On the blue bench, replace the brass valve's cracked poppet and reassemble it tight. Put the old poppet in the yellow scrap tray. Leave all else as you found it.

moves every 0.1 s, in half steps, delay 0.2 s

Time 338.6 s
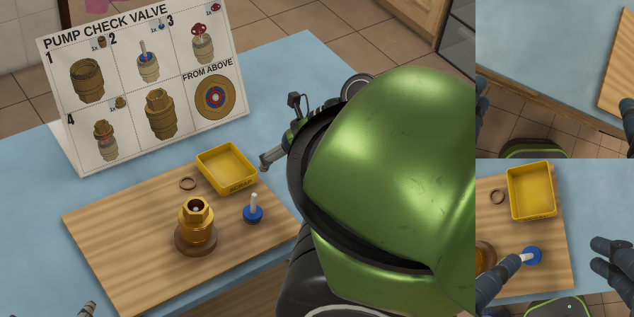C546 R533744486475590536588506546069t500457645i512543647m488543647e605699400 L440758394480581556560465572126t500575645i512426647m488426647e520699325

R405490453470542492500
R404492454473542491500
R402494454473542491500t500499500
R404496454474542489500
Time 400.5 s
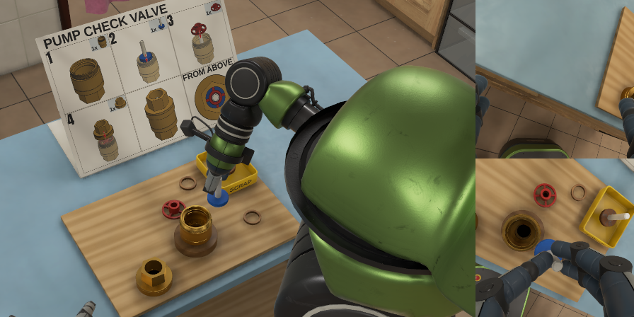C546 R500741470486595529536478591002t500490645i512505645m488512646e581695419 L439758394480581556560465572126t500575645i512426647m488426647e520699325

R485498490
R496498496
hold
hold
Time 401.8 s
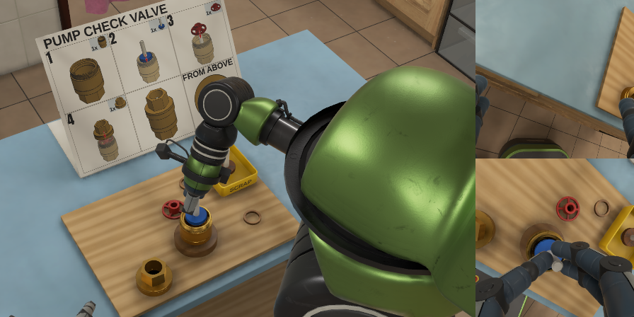C546 R490749465484595528528477593002t500490645i512505645m488512646e577694419 L440758394481581556560465572126t500575645i512426647m488426647e520699325

R503524499
R503522499t500502499
Rt500501500m500499500
Rt500499500i500501500m500501500
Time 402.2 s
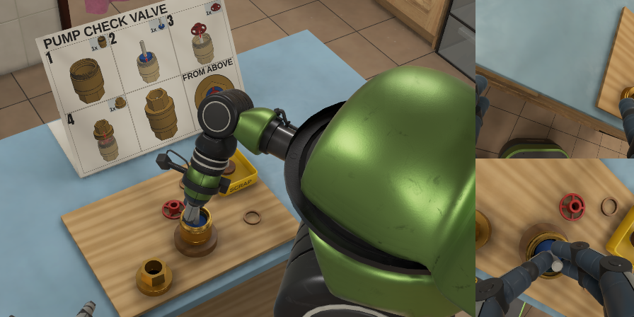C546 R490754465484594529528476593002t500490645i512505645m488512646e577694419 L440758394481581556560465572126t500575645i512426647m488426647e520699325

Rt500498500i500503500m500502500
R501500498t500497500i500504500m500503500
Rt500496500i500505500m500504500
Rt500495500i500508501m500504500
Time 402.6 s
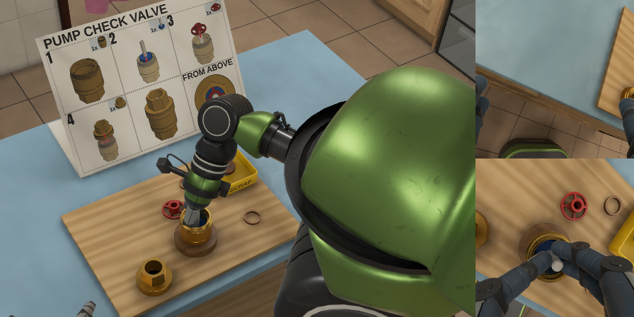C546 R490756465484594529528476593004t500488645i512506645m488513647e577694419 L440758394481581556560465572126t500575645i512426647m488426647e520699325

Ri500507501m500502500
Ri500506501
hold
hold
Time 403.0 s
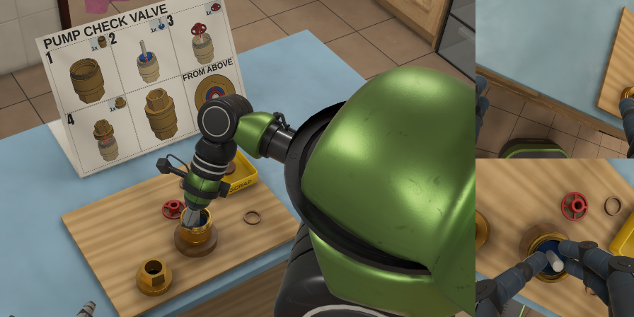C546 R490756465484594529528476593015t500483645i512514646m488517647e577694419 L440758394481581556560465572126t500575645i512426647m488426647e520699325

hold
R502480501t500495500i500505500m500504500
R501462503500502500500
R495454515496512500500
R486458529491524500500i500501500
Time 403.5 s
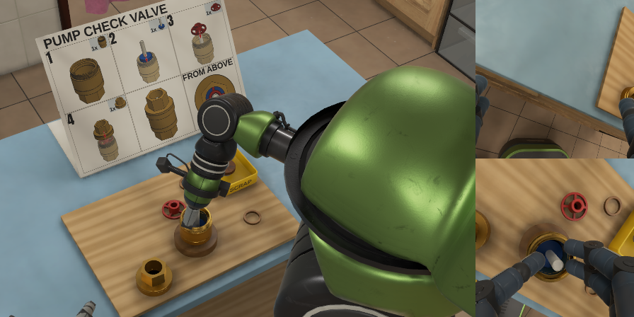C546 R490756465484595529528477593019t500481645i512518646m488518647e577694419 L440758394481581556560465572126t500575645i512426647m488426647e520699325

R478470545487534500500
R471484553485540499500
R471494559483544498500
R471496559482546500500
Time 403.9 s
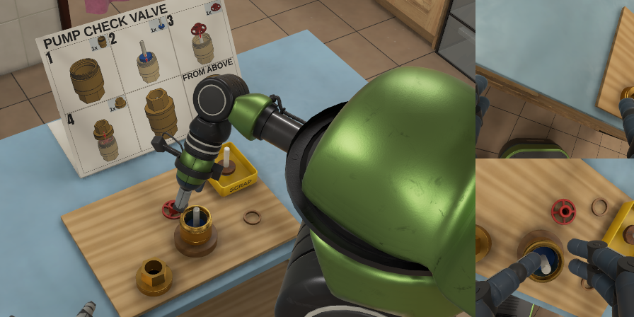C546 R487749469488596526539481590026t500478645i512521646m488521647e574692422 L440758394480581556560465572126t500575645i512426647m488426647e520699325

R471500557482546500500
R474504552484546501500
R479516541484546501500
R486530529484546501500
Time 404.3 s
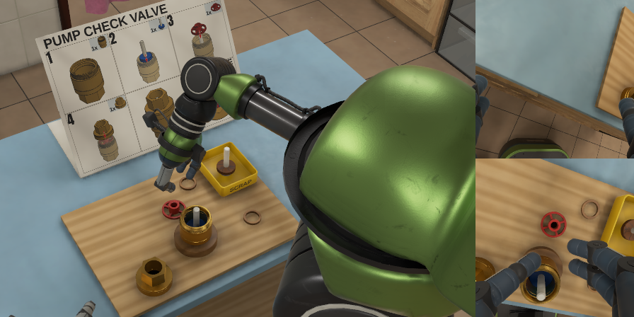C546 R482749479494598518561489579026t500478645i512521646m488521647e566687430 L439758394481581556560465572126t500575645i512426647m488426647e520699325

R492544516484546501500
R497554510484544501500
R501558503484544501500
R502556501487540500500
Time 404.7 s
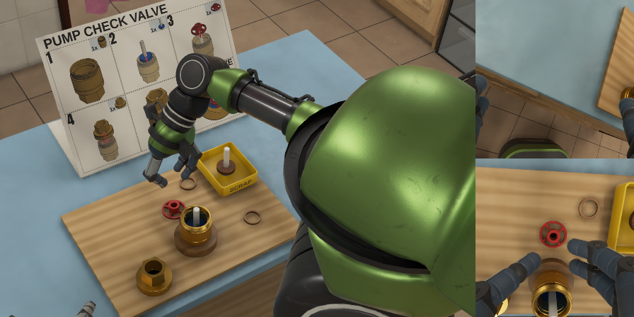C546 R480754483498600510579495561026t500478645i512521646m488521647e562683435 L440758394481581556560465572126t500575645i512426647m488426647e520699325

R503546499488534501500
R503534499491524500500
R503520499496514500500
hold
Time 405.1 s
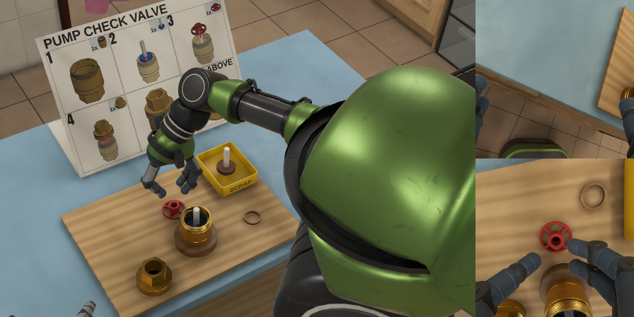C546 R479763483500600502590499543026t500478645i512521646m488521647e560681438 L440758394480581556560465572126t500575645i512426647m488426647e520699325

hold
hold
hold
R503510499
R502524501
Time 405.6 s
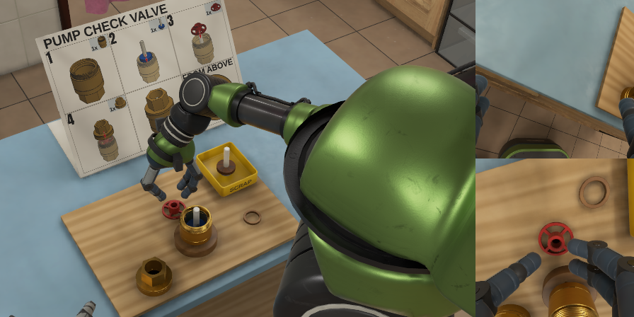C546 R479765483500600501592500539026t500478645i512521646m488521647e559680439 L440758394481581556560465572126t500575645i512426647m488426647e520699325

R502536501
R502540501
R500536500
R503528499
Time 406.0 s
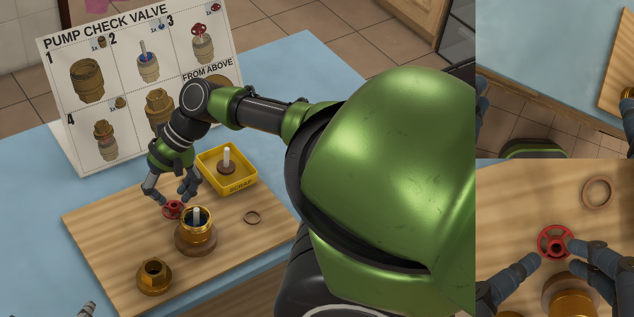C546 R479768484500600500592500540026t500478645i512521646m488521647e557678440 L440758394480581556560465572126t500575645i512426647m488426647e520699325

R504516497
hold
hold
Rt500503500i500496500m500495500
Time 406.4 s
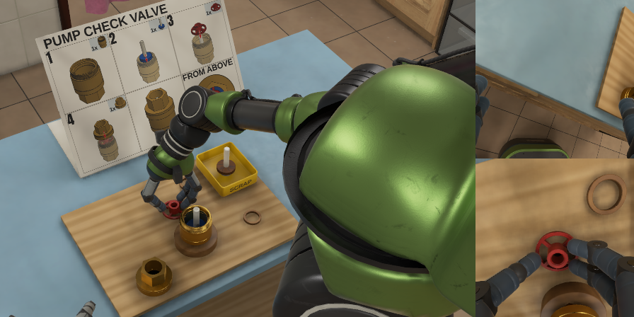C546 R479774484500600500592499539026t500478645i512521646m488521647e553673443 L439758394481581556560465572126t500575645i512426647m488426647e520699325

Rt500504500i500495500m500494500
hold
Rt500504500i500495500m500495499
Rt500504500i500496500
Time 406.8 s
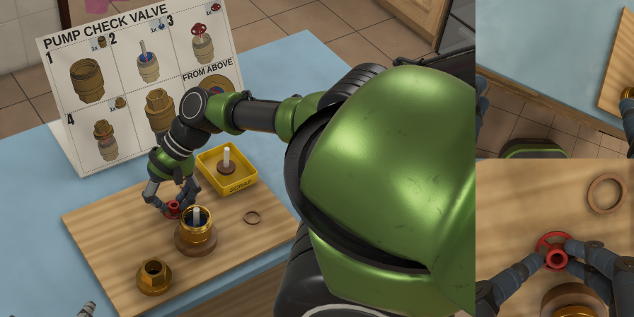C546 R479774484500600501592499540021t500480645i512518647m488518647e553673444 L440758394481581556560465572126t500575645i512426647m488426647e520699325

Rt500501500m500497500
Rt500502499m500497499
Rt500505498i500496498m500495498
Rt500508497i500495498m500494498
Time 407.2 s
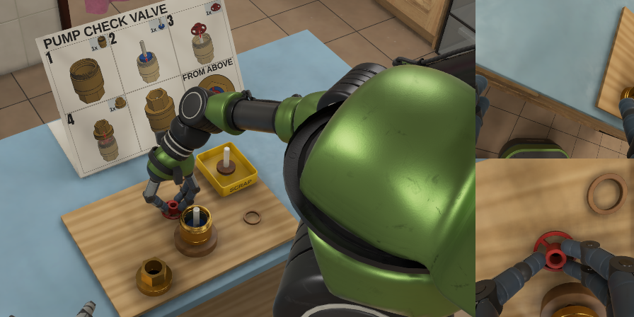C546 R479774484500600501592499539015t500482645i512515647m488514647e553673444 L440758394481581556560465572126t500575645i512426647m488426647e520699325

Ri500495498
Rt500508497i500495498m500494498
hold
Rt500507498
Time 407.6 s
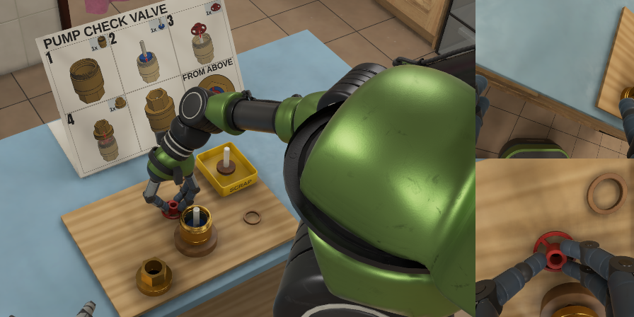C546 R479774484500600501592499540013t500484645i512514646m488514646e553673444 L440758394481581556560465572126t500575645i512426647m488426647e520699325

Ri500495498m500493498
hold
hold
hold
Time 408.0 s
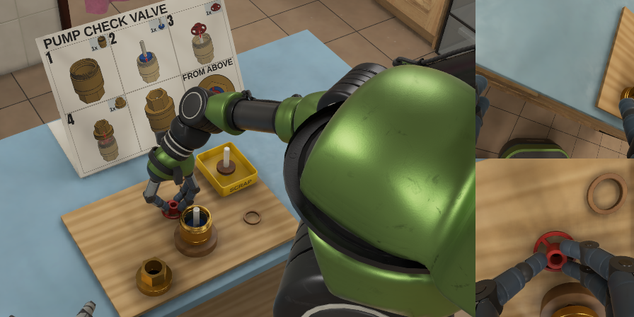C546 R479774484500600501592499540012t500484645i512514646m488513647e553673444 L440758394481581556560465572126t500575645i512426647m488426647e520699325

Rt500505498i500496499m500495498
R504496497t500504499i500497499m500496498
hold
hold
hold
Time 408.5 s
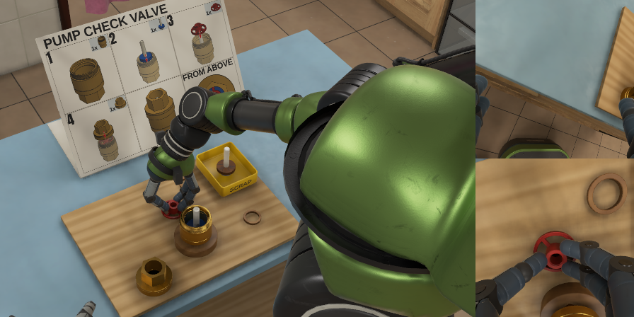C546 R479774484500600501592499539013t500484645i512514646m488513646e553673444 L440758394481581556560465572126t500575645i512426647m488426647e520699325

R504478497
R504458497
R504426497
R504400497
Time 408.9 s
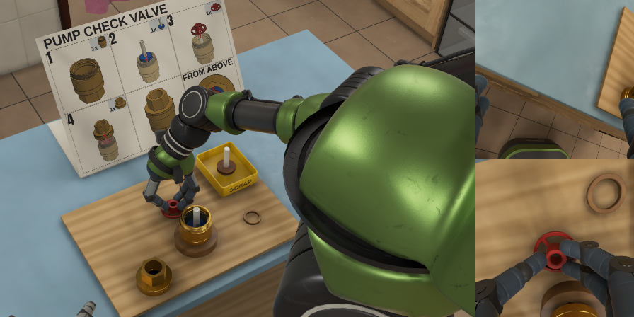C546 R479773484500600501592500540013t500483645i512514646m488513646e554674443 L439758394481581556560465572126t500575645i512426647m488426647e520699325

R507380495500496500500
R509376491500490500500t500506498i500496499m500495499
R515404483498478499500t500507497i500495498m500494498
R517440475498466499500
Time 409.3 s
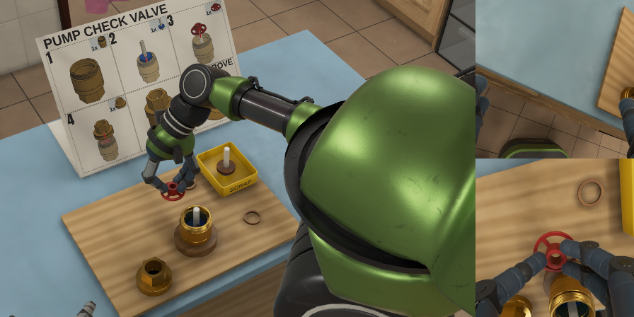C546 R479760483500600501592500540013t500484645i512514646m488513646e561681437 L440758394481581556560465572126t500575645i512426647m488426647e520699325

R521472470498456499500
R520488470500454500500
R521494468500452500500
R521498468498452499500
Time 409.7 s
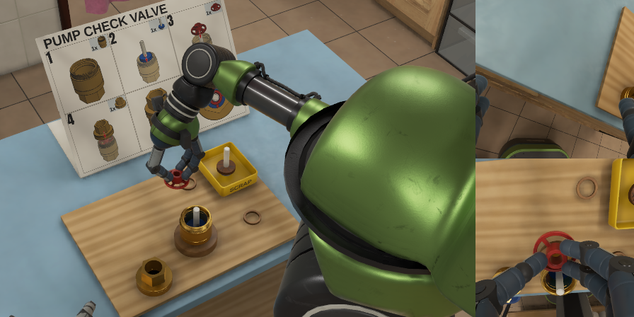C546 R482748480500600501584500554012t500484644i512514646m488513646e564684435 L440758394481581556560465572126t500575645i512426647m488426647e520699325

R521498466498452499500
R521498466498452499500
R521498466500452500500
R521498468500452500500
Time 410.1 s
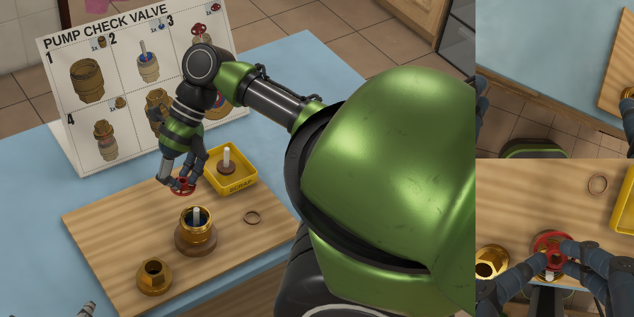C546 R485747475500600500565500576012t500484644i512514646m488513646e564685434 L440758394481581556560465572126t500575645i512426647m488426647e520699325

R521498468500452500500
R521498468498452499500
R520498470498454499500
R519498471498458499500
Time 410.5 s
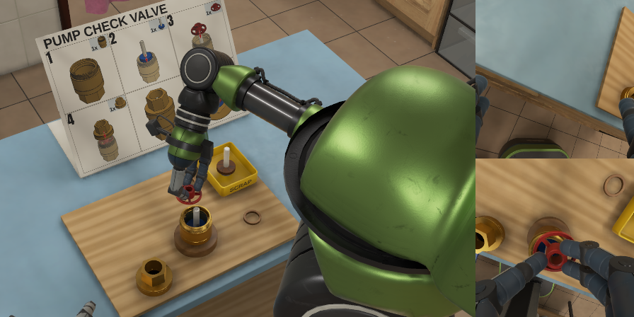C546 R488747470499600501545500589012t500484644i512514646m488513646e565685433 L440758394481581556560465572126t500575645i512426647m488426647e520699325

R516498477500466500500
R513498482500476500500
R508498488500486500500
hold
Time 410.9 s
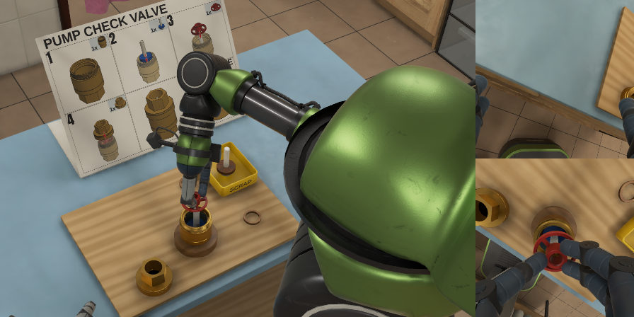C546 R490747466499600500523500597012t500484644i512514646m488513646e564686431 L440758394481581556560465572126t500575645i512426647m488426647e520699325

hold
hold
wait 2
R502500501
hold
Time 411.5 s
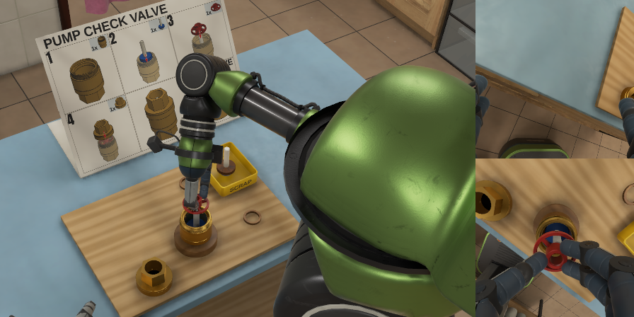C546 R491747464499600500517500599012t500484644i512514646m488513646e565686431 L440758394481581556560465572126t500575645i512426647m488426647e520699325

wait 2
R504508500501500498500
R504516500502500496500
R504522500
R502524501
R500526500503500499500
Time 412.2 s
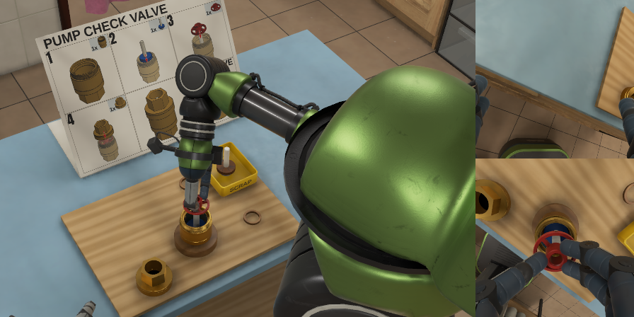C546 R491749465500600500517500599012t500484644i512514646m488513646e564686431 L440758394481581556560465572126t500575645i512426647m488426647e520699325

R500526500
R501526498
R503524499
R502518501
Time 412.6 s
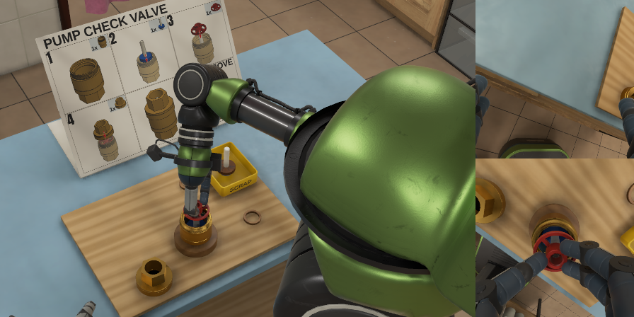C546 R491753465501600501517498599012t500484644i512514646m488513646e563685431 L440758394481581556560465572126t500575645i512426647m488426647e520699325

R500510500
hold
R499502497
R502500496
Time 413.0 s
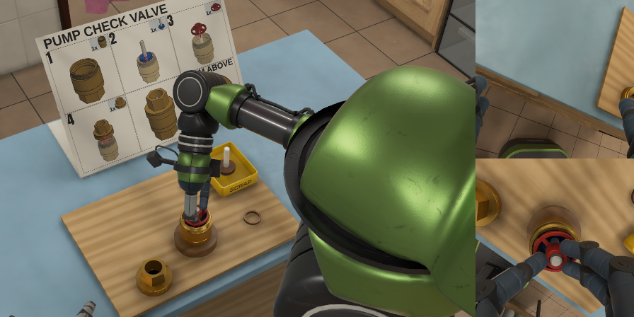C546 R491756465501600502517498599012t500484644i512514646m488513646e563685432 L440758394481581556560465572126t500575645i512426647m488426647e520699325

R504500496
Rt500503499i500497499m500495498
R505500498
R506500501
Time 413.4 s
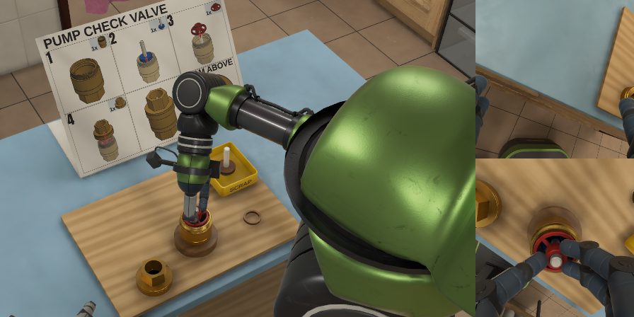C546 R491757465501600502517498599012t500484644i512513646m488513646e563685432 L440758394481581556560465572126t500575645i512426647m488426647e520699325

hold
R504500502
R501500503
R502502501
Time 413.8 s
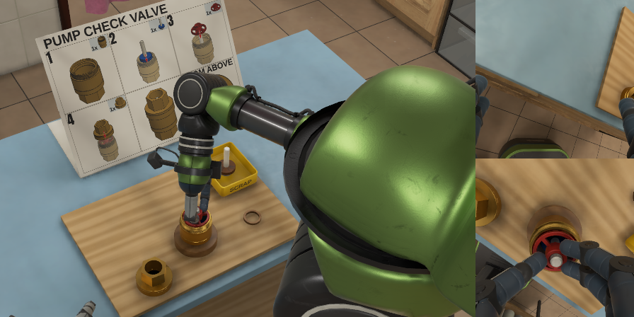C546 R491757465501600502517498599012t500484644i512514646m488513646e563685431 L439758394481581556560465572126t500575645i512426647m488426647e520699325

R501504498m500496499
R501502498t500501500i500499500m500499500
R501498498t500499500i500501500m500501500
Rt500498500i500502500m500502500
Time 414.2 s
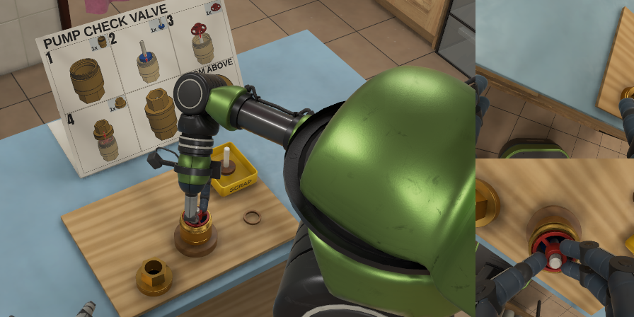C546 R491757465501600502517498599013t500484644i512513646m488513646e563685432 L439758394481581556560465572126t500575645i512426647m488426647e520699325

Rt500497500i500504500m500503500
Rt500497500i500504500m500503500
Ri500504500m500505500
R503498499i500503500
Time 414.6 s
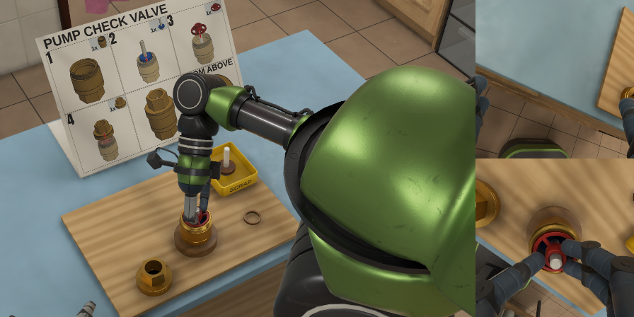C546 R491757465501600502517498599017t500481645i512516646m488515647e563685432 L440758394481581556560465572126t500575645i512426647m488426647e520699325

Rm500503500
R503496499t500499500i500502500m500502500
R503482499
R500466496t500495500i500505500m500505500
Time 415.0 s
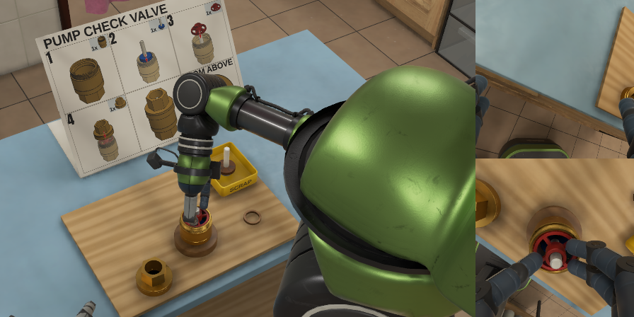C546 R491757465501600502517498599024t500479645i512520646m488520647e563685432 L440758394481581556560465572126t500575645i512426647m488426647e520699325

R489454481t500487500i500513500m500513500
R474450462500502500500t500484500i500515500m500515500
R454460439499506502500
R439478420497508501500i500506500m500506500
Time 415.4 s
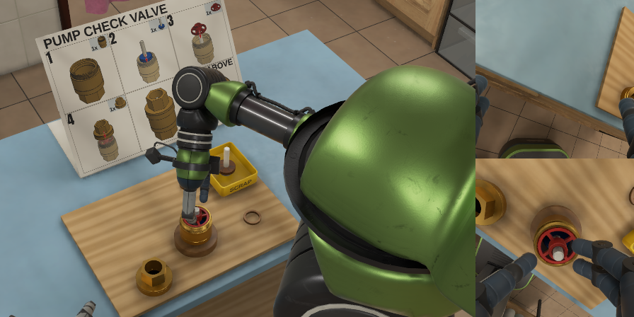C546 R491753464501600502517498599035t500473645i512525646m488525647e563685431 L440758394481581556560465572126t500575645i512426647m488426647e520699325

R430494407497510501500
R428510406499510502500t500500501
R438532418498510504500
R455552437498510504500
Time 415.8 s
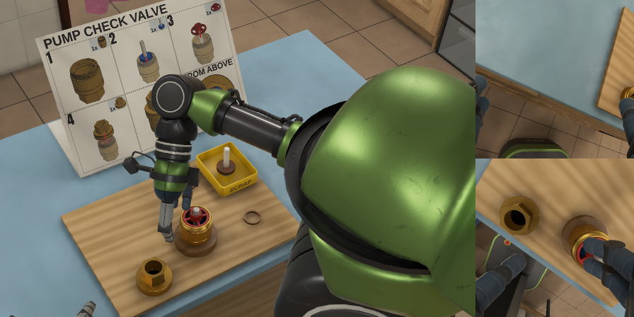C546 R482749453501600501520499598057t500462645i512536646m488536647e560685427 L440758394480581556560465572126t500575645i512426647m488426647e520699325

R474558462
R489550481499506502500
R497532492
hold
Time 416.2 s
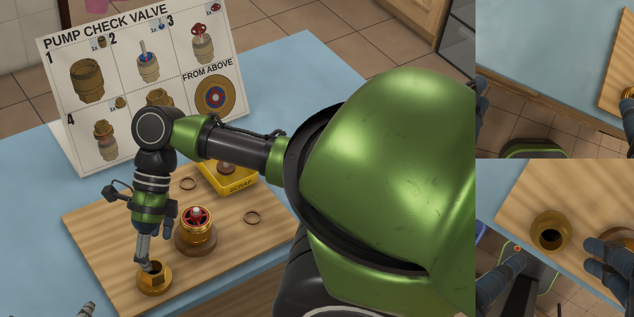C546 R473757441501600500526500597057t500462646i512536646m488536647e556683424 L439758394481581556560465572126t500575645i512426647m488426647e520699325

hold
hold
hold
hold
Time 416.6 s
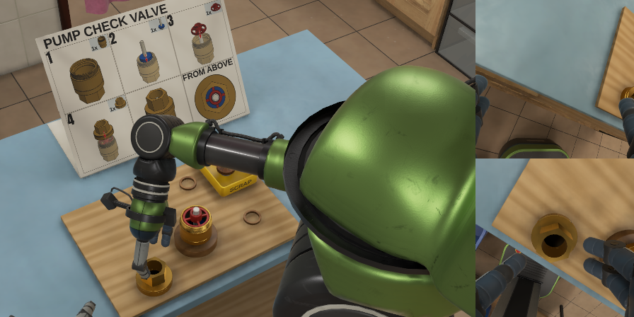C546 R473760441500600500527500596057t500462646i512536646m488536647e554683424 L439758394481581556560465572126t500575645i512426647m488426647e520699325

R504500500500506500500
R504500500500514500500
R503500499500526500500
R503502499499534502500
R503502499501540503500
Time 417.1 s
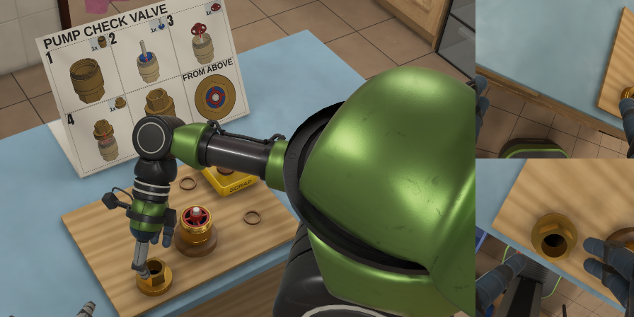C546 R473760441500600500531500595057t500462646i512536646m488536647e555683424 L439758394481581556560465572126t500575645i512426647m488426647e520699325

R503508499502540501500
R503528499502530501500
R501546498500518500500
R504552497
